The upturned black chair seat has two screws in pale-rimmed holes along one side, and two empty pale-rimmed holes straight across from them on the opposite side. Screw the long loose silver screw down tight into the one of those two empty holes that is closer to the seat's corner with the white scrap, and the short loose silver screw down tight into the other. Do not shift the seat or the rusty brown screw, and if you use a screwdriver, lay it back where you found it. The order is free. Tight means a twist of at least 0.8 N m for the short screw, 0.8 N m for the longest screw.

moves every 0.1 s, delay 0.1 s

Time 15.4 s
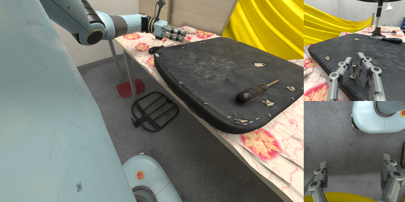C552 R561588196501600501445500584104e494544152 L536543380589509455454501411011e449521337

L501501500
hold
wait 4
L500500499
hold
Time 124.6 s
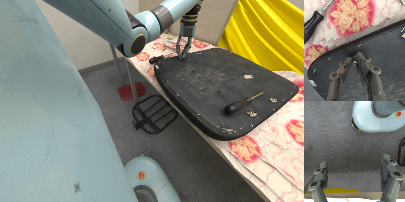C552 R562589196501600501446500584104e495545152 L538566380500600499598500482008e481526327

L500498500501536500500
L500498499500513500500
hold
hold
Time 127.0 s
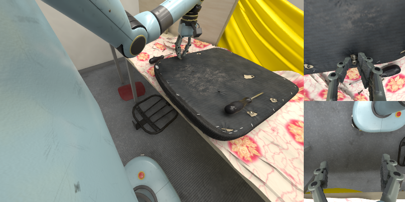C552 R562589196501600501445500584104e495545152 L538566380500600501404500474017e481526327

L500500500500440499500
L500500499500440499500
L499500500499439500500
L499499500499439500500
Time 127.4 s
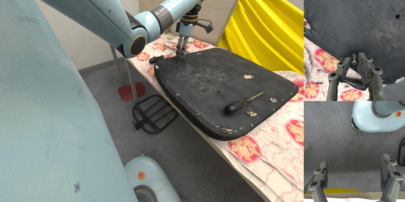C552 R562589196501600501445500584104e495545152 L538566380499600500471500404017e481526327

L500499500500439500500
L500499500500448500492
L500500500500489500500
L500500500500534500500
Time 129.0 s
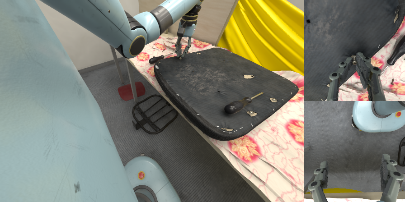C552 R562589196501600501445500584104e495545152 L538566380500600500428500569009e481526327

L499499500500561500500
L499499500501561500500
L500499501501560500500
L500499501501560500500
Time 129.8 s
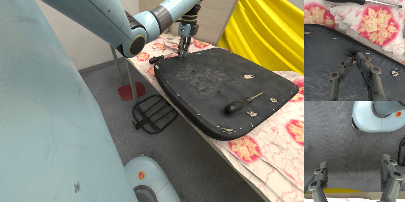C552 R562589196501600501445500584104e495545152 L538566380500600500583500556009e481526327

L500499500501560500500
L500500500500560500500
L500500500500561501500
L500499500501557500500
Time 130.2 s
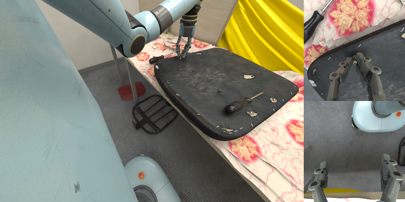C552 R562589196501600501446500584104e495545152 L538566380500600499598500482008e481526327

L500499500501536500500
L500499500500513500500
hold
L500499499500500500500
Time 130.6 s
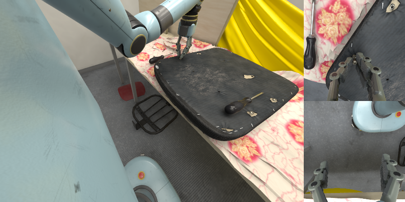C552 R562589196501600501445500584104e495545152 L538566380500600499582500442008e481526327

hold
L500499499500496500508
L500499499500475500500
L500499500500453500500
L500500500500442500500
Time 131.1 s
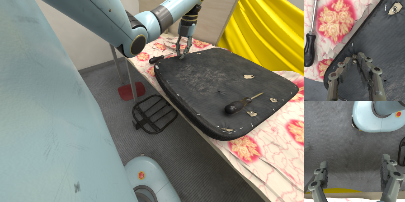C552 R562589196501600501445500584104e495545152 L538566380500600500593500464017e481526327

L500500500499440499500
L500500500499439499500
L499500500500439500500
L500500500500439500500
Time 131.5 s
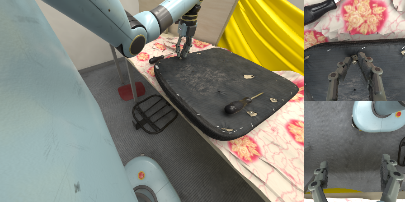C552 R562589196501600501445500584104e495545152 L538566380501600499587500549017e481526327

L500499499499440500500
L500499500499440500500
L500500500500439500500
L500500500500439500500
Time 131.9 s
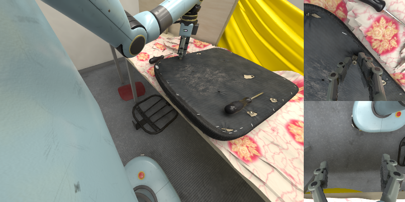C552 R562589196501600501445500584104e495545152 L538566380500600500517500599017e481526327

L500500500499440500500
L499499500499440500500
L499499500500439500500
L500499500500439500500
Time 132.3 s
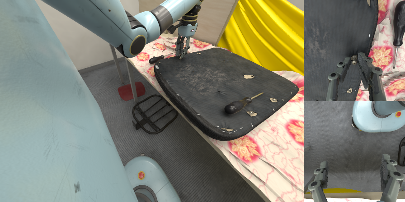C552 R562589196501600501445500584104e495545152 L538566380500600500434500575017e481526327

L500500499500440499500
L500500500500440499500
L500500500499439500500
L500499500499439500500
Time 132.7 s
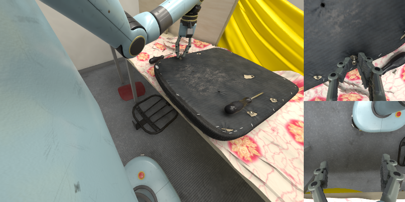C552 R562589196501600501445500584104e495545152 L538566380500600501400500495017e481526327

L500500500500440500500
L499500500500440500500
L500500500500439500500
L500499500500439500500
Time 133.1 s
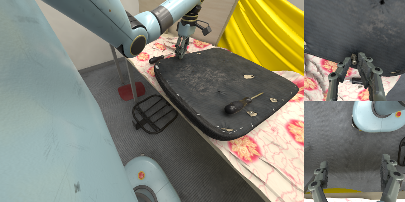C552 R562589196501600501445500584104e495545152 L538566380499600500432500427017e481526327

L500499499500440499500
L500499499500440499500
L499500500500447500492
L500500500500489500500
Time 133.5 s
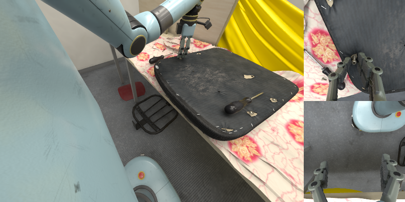C552 R562589196501600501445500584104e495545152 L538566380500600500524500403017e481526327

L500500500500534500500
L500499500500556500500
L500499499500560500500
L500499499500561500500
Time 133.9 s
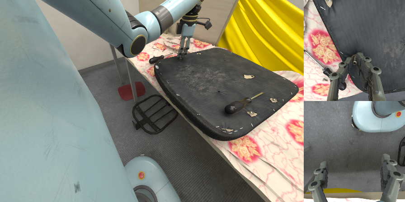C552 R562589196501600501445500584104e495545152 L538566380500600500479500402009e481526327

L499499499500561500500
L499499499501561500500
L499499500501561500500
L499499500500561501500
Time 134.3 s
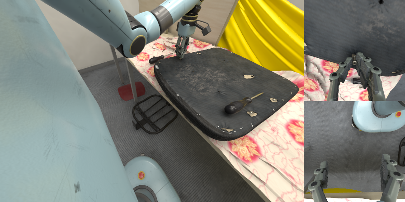C552 R562589196501600501445500584104e495545152 L538566380500600501410501455009e481526327

L499499500500560501500
L499499500501560500500
L499499500501560500500
L499499500501561500500
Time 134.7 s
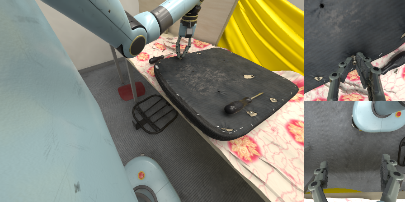C552 R562589196501600501445500584104e495545152 L538566380501600500409500541009e481526327

L499499500500561501500
L499499500500561501500
L500499500501560500500
L500499501501560500500
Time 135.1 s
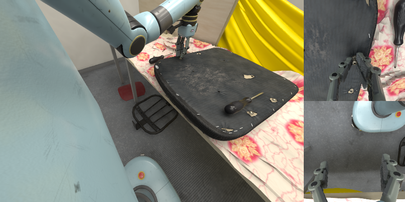C552 R562589196501600501445500584104e495545152 L538566380500600500465500594009e481526327

L500499500501561500500
L500499500501561500500
L500499500500561500500
L500499500500560500500
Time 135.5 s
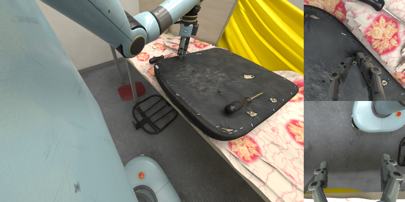C552 R562589196501600501445500584104e495545152 L538567380501600500560500580009e481526327

L500499500501560500500
L500499500501561500500
L500499500501561500500
L500499500500561500500
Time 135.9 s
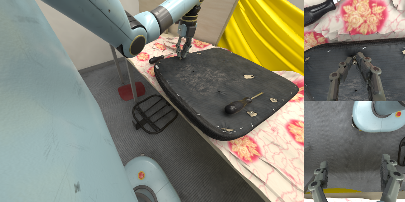C552 R562589196501600501446500584104e495545152 L538567380500600500600500504009e481526327

L500499500500556500500
L500499500500536500500
hold
hold
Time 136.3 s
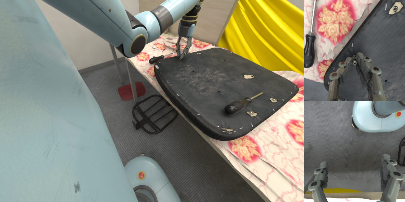C552 R562589196501600501445500584104e495545152 L538567380500600499582500442009e481526327

hold
L500498499500475500508
L500498499500451500500
L500499500500440500500
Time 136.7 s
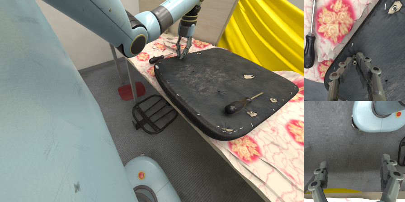C552 R562589196501600501445500584104e495545152 L538566380500600499593500464013e481526327

L500500500500439500500
L500500500500440500500
L500500499500440500500
L500500500499439499500
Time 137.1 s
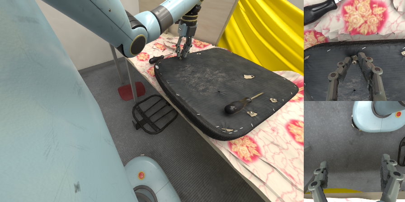C552 R562589196501600501445500584104e495545152 L538566380500600500587500549017e481526327

L499500500499439499500
L499500500500440500500
L500499499500440500500
L501499499499439500500
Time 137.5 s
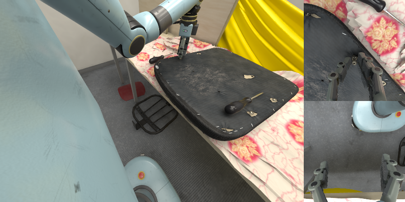C552 R562589196501600501445500584104e495545152 L538566380501600500517500599017e481526327

L500500500499439500500
L500500500499440500500
L499500500500440500500
L500499500500439500500
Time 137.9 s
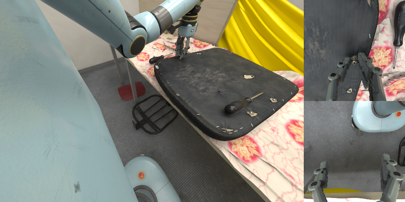C552 R562589196501600501445500584104e495545152 L538566380500600500434500575017e481526327

L500499500500439500500
L500499500500440500500
L499500500500440499500
L500500500500439499500
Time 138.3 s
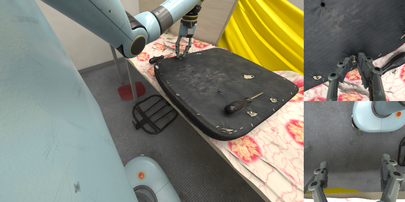C552 R562589196501600501445500584104e495545152 L538566380500600501400500496017e481526327

L500500500499439500500
L500499500499440500500
L500499500500440500500
L499499500500439500500
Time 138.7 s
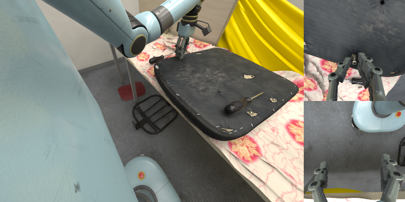C552 R562589196501600501445500584104e495545152 L538566380499600500432499427017e481526327

L500500499500439499500
L500500500500440499500
L500500500500448500492
L500499500500489500500
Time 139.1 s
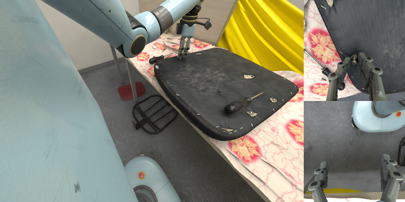C552 R562589196501600501445500584104e495545152 L538566380500600500524500403017e481526327

L500499500500533500500
L500499499500556500497
L500499499501561500500
L499499499501561500500
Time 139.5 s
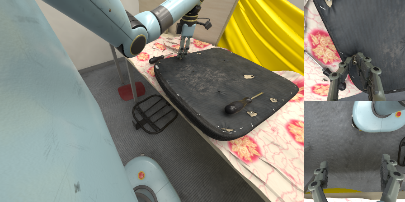C552 R562589196501600501445500584104e495545152 L538566380500600500479500402009e481526327

L499499499500561501500
L499499500500561501500
L499499500500560500500
L499499500500560500500
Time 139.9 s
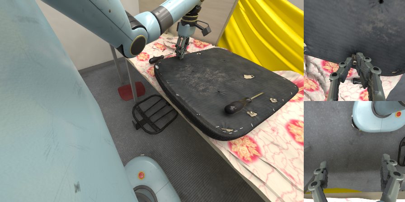C552 R562589196501600501445500584104e495545152 L538567380500600500410500456008e481526327

L499499500501561500500
L499499500501561500500
L499499500501560501500
L499499500501560501500
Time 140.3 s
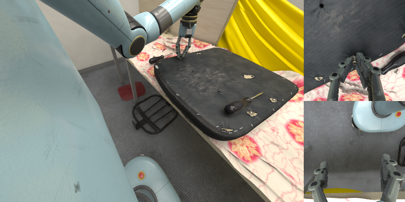C552 R562589196501600501445500584104e495545152 L538567380501600500409501542008e481526327

L499499500500561500500
L499499500500561500500
L499499500501560500500
L499499501501560500500
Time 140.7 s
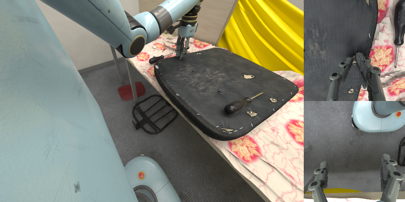C552 R562589196501600501445500584104e495545152 L538567380501600500475501597008e480526327

L500499501501561500500
L500499500501561500500
L500499500501560500500
L500499500501560500500
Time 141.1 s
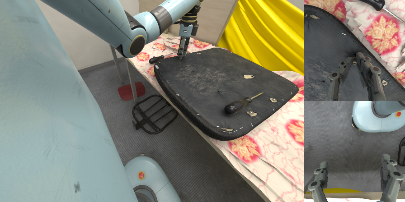C552 R562589196501600501445500584104e495545152 L538567380501600499560500580008e481526327

L500499500501561500500
L500499500501561500500
L500499500501561500500
L500499500500561500500
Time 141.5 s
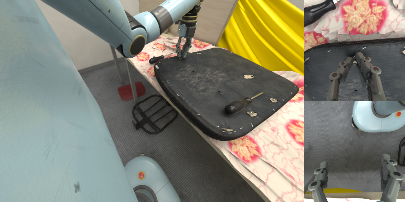C552 R562589196501600501446500584104e495545152 L538567380500600500600500504008e481526327

L500499500500556500500
L500499500501536500500
hold
L500499499500502500500
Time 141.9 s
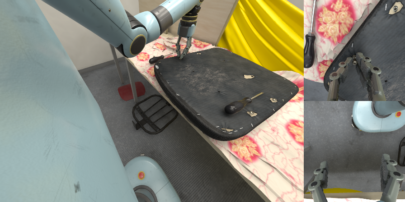C552 R562589196501600501445500584104e495545152 L538567380500600500582500442008e481526327

hold
L500499499500496500509
L500499499500475500500
L500499500500453500500
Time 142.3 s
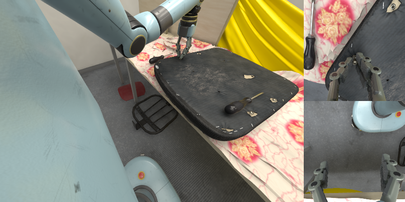C552 R562589196501600501445500584104e495545152 L538567380500600500585500447010e481526327

L500499500499442500500
L500500500499439500500
L500500500500439500500
L500499500500440500500
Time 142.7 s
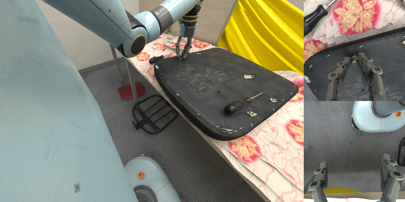C552 R562589196501600501445500584104e495545152 L538567380500600499596500529017e481526327

L500499500500440500500
L499500500500439500500
L500500499500439499500
L500500500499439499500
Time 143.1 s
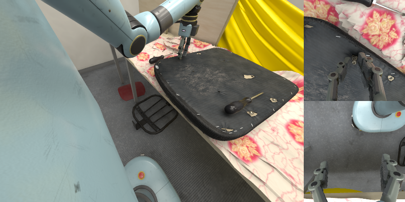C552 R562589196501600501445500584104e495545152 L538567380500600500548500588017e481526327

L500499500499440500500
L500499500499440500500
L500500499500439500500
L499500500500439500500
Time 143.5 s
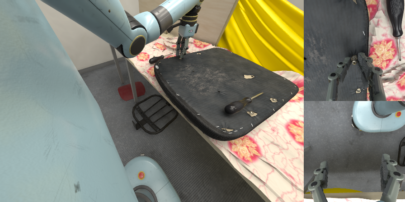C552 R562589196501600501445500584104e495545152 L538566380500600500452500588017e481526327

L499500500499440500500
L500499500499440500500
L500499500500439500500
L500499500500439500500
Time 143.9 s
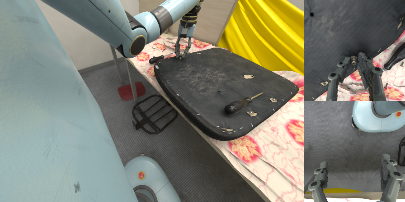C552 R562589196501600501445500584104e495545152 L538567380500600500402500518017e481526327

L500500500500440499500
L500500500500440499500
L499500500500439500500
L499499500499439500500
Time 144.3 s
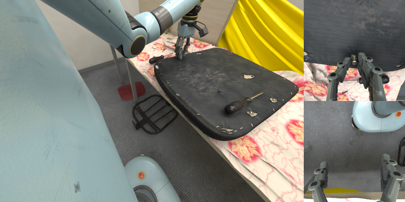C552 R562589196501600501445500584104e495545152 L538567380500600500424500435017e481526327

L500499499499440500500
L500500500500440500500
L500500500500439500500
L500500500500447500491
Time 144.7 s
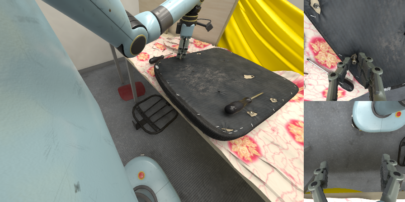C552 R562589196501600501445500584104e495545152 L538567380499600500503500400017e481526327

L500499500500489500500
L500499499500534500500
L500499499500556500500
L500499499501561500500
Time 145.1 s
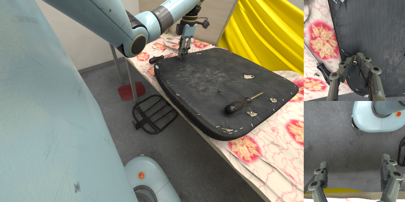C552 R562589196501600501445500584104e495545152 L538567380499600500512500401009e481526327

L500499499501561500500
L499499499500561500500
L499499500500561500500
L499499500500560500500
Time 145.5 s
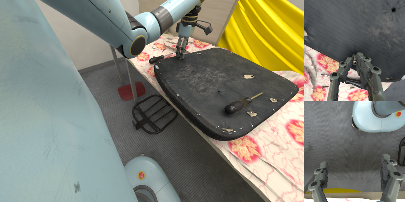C552 R562589196501600501445500584104e495545152 L538567380500600500423500437009e481526327

L499499500500560501500
L499499500501561501500
L499499500501561500500
L499499500500560500500
